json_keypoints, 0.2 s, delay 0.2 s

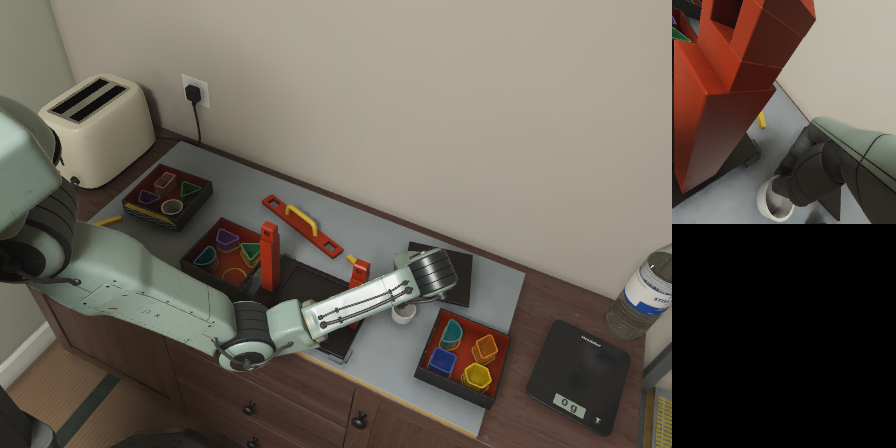R 534 -397 854, -2 -4 -100, 92 38 -3, 0, tips 19 44 149, 23 60 150, 8 52 85, -13 49 75. Base. Camera -177 -501 1798, 64 25 -72, 42 -90 7
{"arm": {"points": [536.2, -392.1, 973.8, 524.8, -401.1, 854.3, 543.2, -393.4, 853.6], "thumb": [19.4, 43.8, 148.8], "index": [23.4, 59.8, 149.6], "middle": [7.8, 52.3, 84.9], "ring": [-13.2, 48.6, 75.0]}, "base": [0.0, 0.0, 0.000]}

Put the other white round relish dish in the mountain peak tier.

{"arm": {"points": [538.9, -325.4, 1016.9, 527.5, -334.6, 897.3, 546.0, -326.9, 896.7], "thumb": [21.4, 58.6, 144.2], "index": [24.0, 53.0, 146.6], "middle": [7.8, 52.3, 79.4], "ring": [-13.2, 49.1, 71.0]}}
